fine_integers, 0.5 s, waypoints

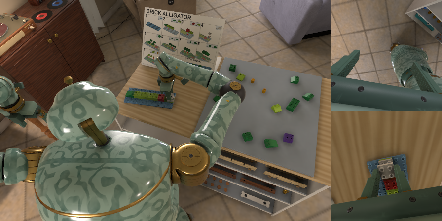R 576 -147 50, 1 -1 -100, -98 18 -1, 31. L 335 354 196, 0 0 -100, 0 -100 0, 110. Base. Camera -67 -242 857, 56 11 -82, 5 -99 -11
57631,-14739,5036,-20052,24110,-193,3064,33505,35374,19632,-31411,-15,9,11000,0,0,0

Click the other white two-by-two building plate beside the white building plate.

57700,-14831,4305,-19950,24202,-188,0,33478,35338,19655,-31416,-15,-2,11000,-8,9,0
